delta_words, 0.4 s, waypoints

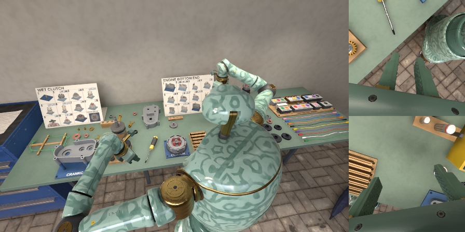R 291 617 892, 0 100 0, 74 0 67, 84. L -202 693 464, 29 91 29, 70 1 -71, 25. Base. Camera 865, 0 67 75, 100 1 0

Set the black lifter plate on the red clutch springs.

R left 1 L left 1 tipaway 0 B520522411
